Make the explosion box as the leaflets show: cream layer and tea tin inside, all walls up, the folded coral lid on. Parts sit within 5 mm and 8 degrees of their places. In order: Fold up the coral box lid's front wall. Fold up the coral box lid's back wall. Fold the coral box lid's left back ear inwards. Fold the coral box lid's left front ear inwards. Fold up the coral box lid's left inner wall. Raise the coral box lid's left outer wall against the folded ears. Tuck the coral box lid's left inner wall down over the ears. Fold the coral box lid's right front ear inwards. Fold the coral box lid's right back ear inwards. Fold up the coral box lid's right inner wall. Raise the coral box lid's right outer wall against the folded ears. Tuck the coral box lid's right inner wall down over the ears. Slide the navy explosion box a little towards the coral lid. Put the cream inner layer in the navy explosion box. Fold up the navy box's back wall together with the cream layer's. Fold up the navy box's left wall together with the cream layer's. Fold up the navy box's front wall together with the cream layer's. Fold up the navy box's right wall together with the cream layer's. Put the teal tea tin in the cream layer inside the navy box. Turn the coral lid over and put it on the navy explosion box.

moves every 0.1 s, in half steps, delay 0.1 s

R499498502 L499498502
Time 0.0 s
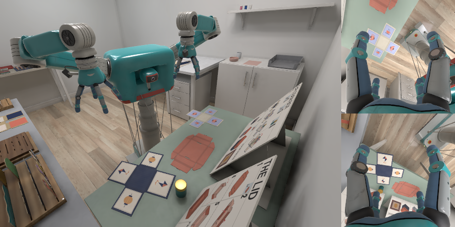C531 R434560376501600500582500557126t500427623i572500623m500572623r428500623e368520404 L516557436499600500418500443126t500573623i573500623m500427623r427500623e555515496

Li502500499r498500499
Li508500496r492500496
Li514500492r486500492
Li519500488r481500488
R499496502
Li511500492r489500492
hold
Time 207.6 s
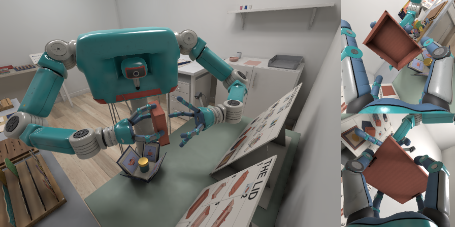C531 R485571354595494532495400496114t500436623i547500624m500564623r450500623e368576365 L501576359404500471471500596108t500561623i595500610m500439623r404500609e579573442

R499496502i494501500m498484502r510501500
Ri494501500m498484502r510501500 L499496502
Ri494501500m498484502r510501500
R499496502i494501500m498484502r510501500
Ri494501500m498484502r510501500
Ri494501500m498484502r510501500
Ri494501500m498484502r510501500
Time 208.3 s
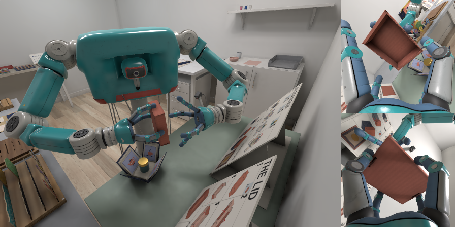C531 R485571354595494532495400496114t500436623i547500624m500564623r450500623e367576365 L501576359404500471471500596108t500561623i595500610m500439623r404500609e579573442

Ri494501500m498484502r510501500
Ri494501500m498484502r510501500 Li501500499m500499500r501500501
Ri494501500m498484502r510501500 Lt500503500i495500503m500496500r506500505
Ri494501500m498484502r510501500 Lt500508500i487500509m500492500r515500510
Ri494501500m498484502r510501500 Lt500508501i481500511m500490500r520500513
Ri494501500m498484502r510501500 Lt500507500i484500508m500492500r518500510
Ri494501500m498484502r510501500 Lt500505500i491500504
Ri494501500m498484502r510501500 Li498500500
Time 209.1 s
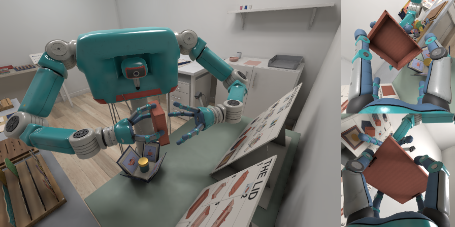C531 R485571354595494532495400496114t500436623i547500624m500564623r450500623e367576365 L501576359404500471471500596126t500571624i573500624m500428623r424500622e579573442

Ri494501500m498484502r510501500 Li502500498
Ri494501500m498484502r510501500 Li504500497
R486504498486494507500i494501500m498484502r510501500 L500506506486506491500t500498500i501500498m500503501r503500501
R462514492465484520500i494501500m498484502r510501500 L503520513465518476500t500494502i495500500m500509503r509500503
R446522486450478531500i494501500m498484502r510501500e463418454 L501528517450526466500t500498500i503500497m500501500r502500500
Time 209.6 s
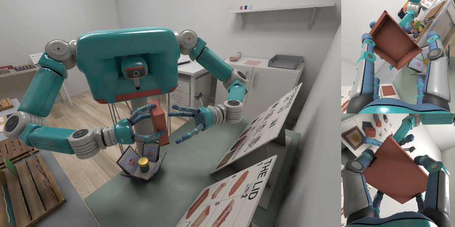C531 R483572353594501535499400504114t500436623i547500624m500564623r450500623e365571362 L501577360403503474475509596126t500572624i568500627m500429624r428500624e578573441

R442524485446476533500i494501500m498484502r510501500e466412456 L502532520444528464500t500496501i497500499m500505502r506500502
R442524488446476533500i494501500m498484502r510501500 L503532521443528462500t500494501i493500500m500510502r510500502
R442524491446476533500i494501500m498484502r510501500 L503532521443526462500t500500499i503500498m500499499r499500499
R444524489446476533500i494501500m498484502r510501500 L502532523443528462500t500501499i503500499m500499499r499500499e508484494
R444524489446476533500i494501500m498484502r510501500 L502532523444528464500t500497500i497500500m500504500r504500500e511482496
